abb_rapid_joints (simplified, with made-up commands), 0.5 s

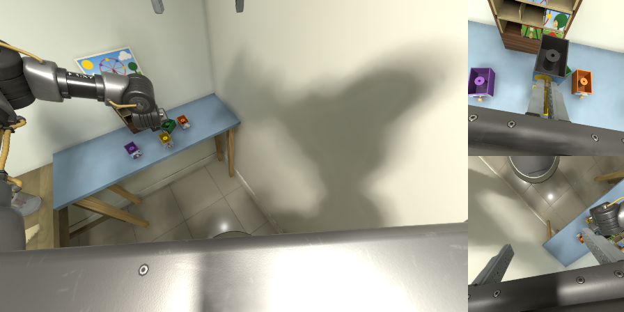R joints 163 -13 -137 75 -28 83 -163, 441 30 570, 0 0 -100, 0 100 0, 110. L joints 101 28 -124 104 -70 -41 14, 637 311 153, 63 32 -70, 45 -89 0, 8. Torso joints 701. Base. Camera 121 -4 636, 55 -3 -84, -6 -100 0
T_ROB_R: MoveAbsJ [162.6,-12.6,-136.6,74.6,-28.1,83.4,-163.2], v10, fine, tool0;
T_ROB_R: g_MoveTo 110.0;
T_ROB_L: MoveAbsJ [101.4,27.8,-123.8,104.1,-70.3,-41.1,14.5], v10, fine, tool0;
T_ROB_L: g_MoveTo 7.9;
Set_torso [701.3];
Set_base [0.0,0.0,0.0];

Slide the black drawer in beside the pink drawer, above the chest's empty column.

T_ROB_R: MoveAbsJ [162.5,-12.5,-136.6,74.9,-28.1,83.2,-163.2], v10, fine, tool0;
T_ROB_L: MoveAbsJ [107.5,41.3,-125.6,105.2,-65.1,-38.3,1.1], v300, fine, tool0;
T_ROB_L: g_MoveTo 5.2;
Set_torso [702.6];
Set_base [0.1,0.0,0.0];
